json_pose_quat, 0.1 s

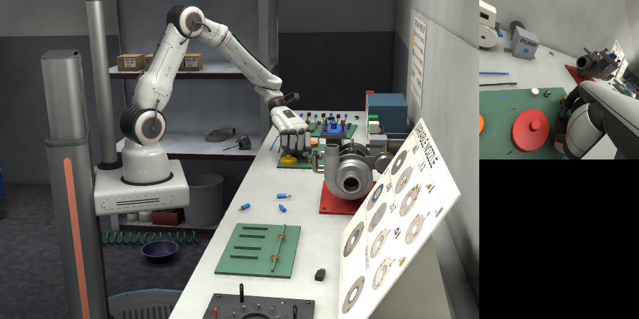R 591 78 825, 2 -6 -100, 34 -94 6, 0, tips 24 50 154, 26 81 156, 9 63 92, -14 59 82, -31 58 74. Base. Camera 27 -1835 1450, 17 94 -30, 98 -19 -3
{"arm": {"position": [0.591, 0.078, 0.825], "rotation": [0.031, 0.985, 0.171, 0.002], "gripper": 0.000, "thumb": [0.024, 0.050, 0.154], "index": [0.026, 0.081, 0.156], "middle": [0.009, 0.063, 0.092], "ring": [-0.014, 0.059, 0.082], "little": [-0.031, 0.058, 0.074]}, "base": [0.000, 0.000, 0.000]}

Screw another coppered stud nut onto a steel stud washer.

{"arm": {"position": [0.590, 0.078, 0.828], "thumb": [0.025, 0.053, 0.153], "index": [0.026, 0.079, 0.155], "ring": [-0.015, 0.060, 0.082], "little": [-0.030, 0.059, 0.074]}}
